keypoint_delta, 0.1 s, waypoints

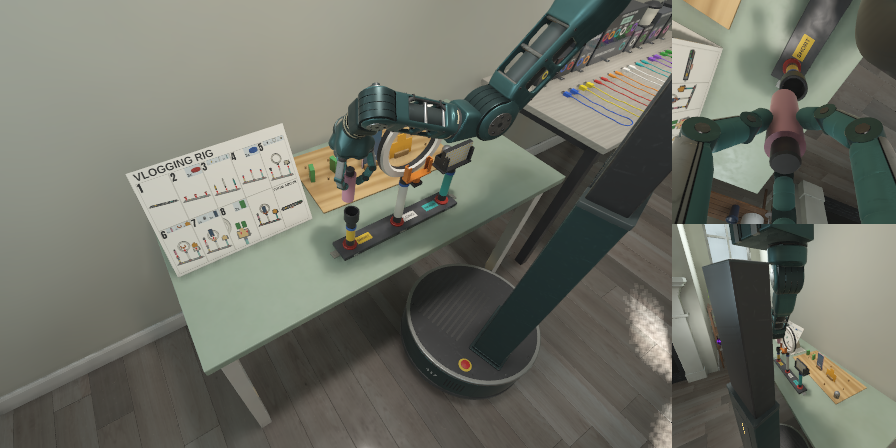R 32 581 646, -2 100 2, 51 3 -86, 25, tips 0 -20 152, 18 10 152, -19 11 152. Base. Camera 846, 0 76 65, 100 0 0

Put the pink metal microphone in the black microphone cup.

R506516499510501483499499509t500526485i468482477m532483477 B500500500
